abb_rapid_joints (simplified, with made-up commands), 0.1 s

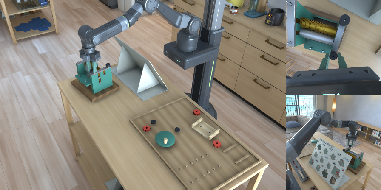R joints -7 65 34 0 81 157, 780 25 190, 0 0 -100, -51 86 0, 27. Torso joints 491. Base. Camera 1239 1306 1073, -41 -66 -63, -85 53 0
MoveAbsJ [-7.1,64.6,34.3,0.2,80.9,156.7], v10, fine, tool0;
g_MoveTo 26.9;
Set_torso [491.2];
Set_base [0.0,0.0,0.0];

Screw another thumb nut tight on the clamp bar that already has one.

MoveAbsJ [-7.1,64.3,34.9,-0.1,80.2,164.7], v30, fine, tool0;
g_MoveTo 41.9;
Set_base [-0.1,0.1,0.0];
